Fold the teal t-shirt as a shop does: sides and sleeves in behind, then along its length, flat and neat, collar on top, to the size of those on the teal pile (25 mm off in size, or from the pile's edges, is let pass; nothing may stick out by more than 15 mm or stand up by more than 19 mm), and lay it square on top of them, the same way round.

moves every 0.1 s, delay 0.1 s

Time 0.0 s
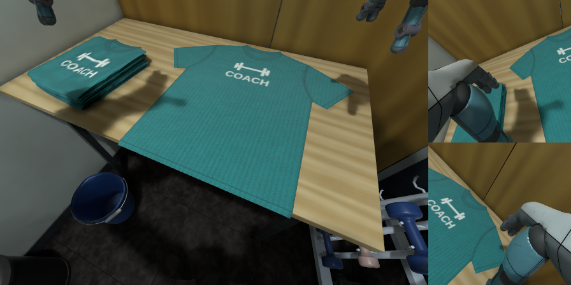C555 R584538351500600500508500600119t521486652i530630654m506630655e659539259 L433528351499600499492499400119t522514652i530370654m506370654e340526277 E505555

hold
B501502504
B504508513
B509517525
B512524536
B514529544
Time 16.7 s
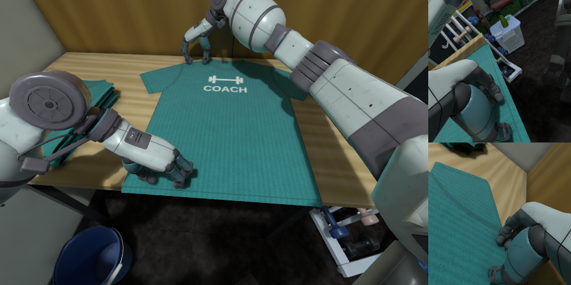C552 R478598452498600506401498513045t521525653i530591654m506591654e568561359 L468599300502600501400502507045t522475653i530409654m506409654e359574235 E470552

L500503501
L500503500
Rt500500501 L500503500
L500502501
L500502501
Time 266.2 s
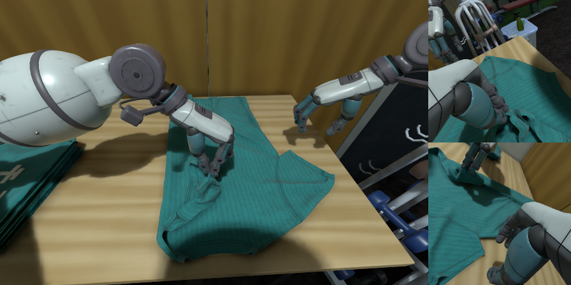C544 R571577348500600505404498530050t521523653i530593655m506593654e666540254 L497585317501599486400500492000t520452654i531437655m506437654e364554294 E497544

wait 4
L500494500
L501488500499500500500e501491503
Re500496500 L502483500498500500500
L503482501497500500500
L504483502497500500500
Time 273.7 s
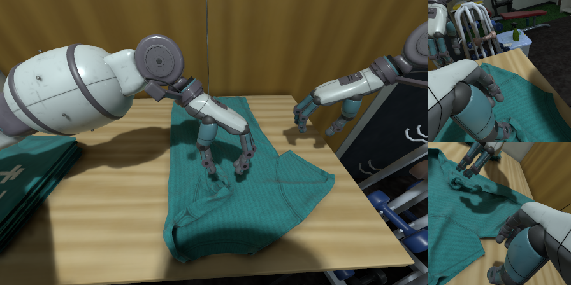C544 R571577348500600505404498530050t521523653i530593655m506593654e666539254 L505581315502594466400499491042t521474653i530411654m506411654e372555301 E497544

L494501500503500500500t500495500i500504500m500505500
L491502500505500500500t500495500i500504500
L489503500507501500500t500499500i500499500m500499500
L488505500508501500500t500495499i500503500m500501500
L489507499508500501500t500499500i500501500
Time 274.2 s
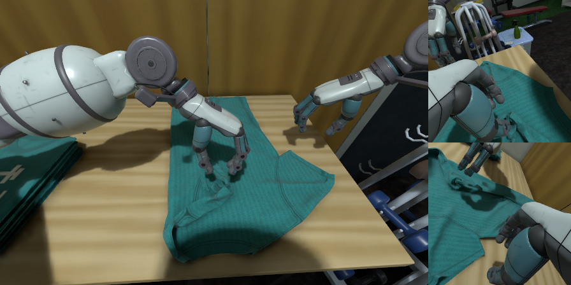C544 R571577349500600505404498530050t521523653i530593655m506593654e666539254 L500582316502597475400500492034t521468653i530414654m506414654e368555297 E497544

L489510499509500501500t500498500m500501500
L490511499510500500500t501492498i500504499m500503499
L491513499510500500500t500499500i500501500m499500500
L493514498509500501500t500496499i500503500m500502500e490499490
L494515498508500501500t499505501i500499501m500500501
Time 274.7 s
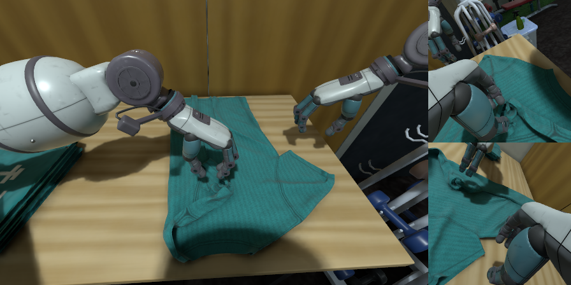C544 R571577349500600505404498530050t521523653i530593655m506593654e666539254 L495589316501600492400500492025t522463652i530417654m505417654e361555290 E497544

L495516498508500500500
L497518498507500500500
L498518499506500500500
L499516499505500500500
L499513499504500500500
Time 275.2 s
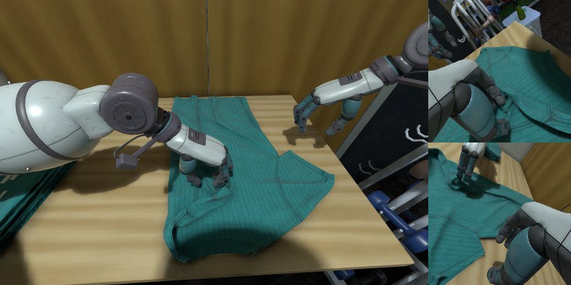C544 R571577349500600505404498530050t521523653i530593655m506593654e666539254 L493598316500600505400500492029t521467653i530417655m506417655e358559286 E497544

hold
L500502500
hold
hold
L500501500500500499500
L499503500501500498500
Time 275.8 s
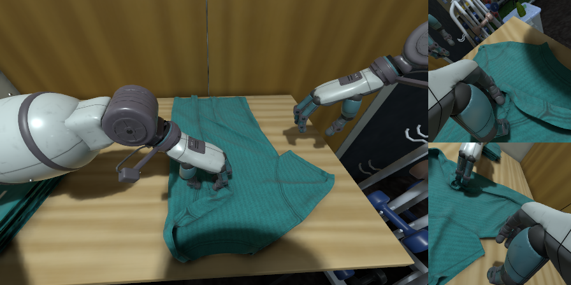C544 R571578349500600505404498530050t521523653i530593655m506593654e666539254 L493600316500600508400501492029t521467653i530417655m506417655e357560285 E497544

L499503500501500497500
L499502500500500497500
L500501500500500498500
L500501500i500499499
hold
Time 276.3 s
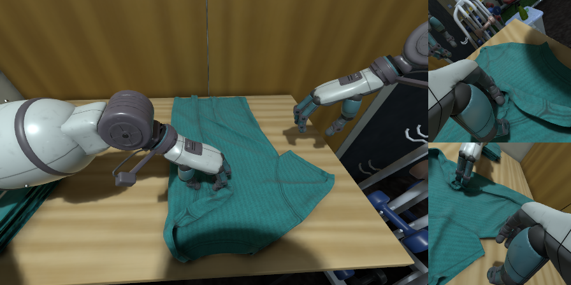C544 R571577349500600505404498530050t521523653i530593655m506593654e666539254 L493601316505600509400505492029t521467653i530417655m506417655e356562282 E497544

hold
hold
Lt500497500i500501501m500504500
Lt500495500i500502501m500506500
Li500503501m500506500
Lt500496500i500505500m500506500
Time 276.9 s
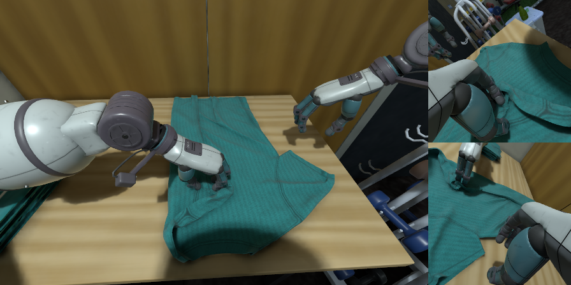C544 R571577349500600505404498530050t521523653i530593655m506593654e666539254 L493601316505600509400505492023t521464653i530418655m506421655e356562282 E497544

Lt500496500i500506500m500506500
Lt500496500i500506500m500506500
Lt500496500i500506500m500506500
Lt500496500i500506500m500506500
Lt500496500i500506499m500506499
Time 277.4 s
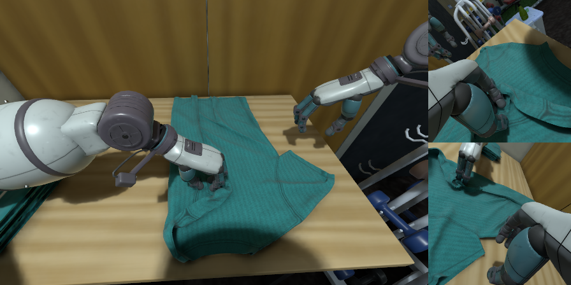C544 R571577349500600505404498530050t521523653i530593655m506593654e666539254 L493601316505600509400505492010t521458653i530426655m506430655e356562282 E497544

Lt500496500i500507499m500506499
Lt500496500i500506500m500506500
Lt500495500i500505500
Lt500495500i500506500
Lt500495500i500505499
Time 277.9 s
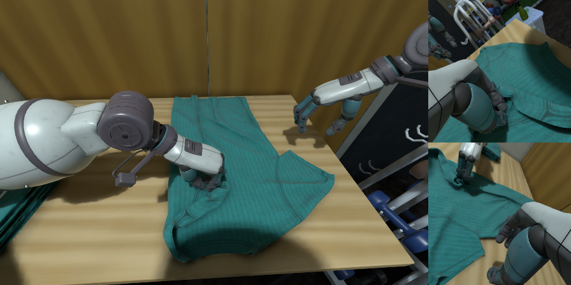C544 R571577349500600505404498530050t521523653i530593655m506593654e666539254 L493601316505600509400505492000t522452654i530435655m506439655e356562282 E497544

Lt500494499
Lt500497499i500502499m500501499
Lt501491497i500506498m500503498
Lt502485494i499511496m501505497
Lt502481493i499513495m501506497
hold
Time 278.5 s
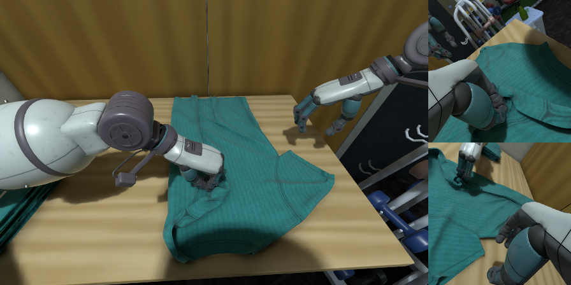C544 R571577349500600505404498530050t521523653i530593655m506593654e666539254 L493601316505600509400505492000t521448653i530437655m506441654e356562282 E497544

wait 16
L500497500
L500493500
L500490500499500501500
L500488500499500502500e503489507
L501485500499500503500
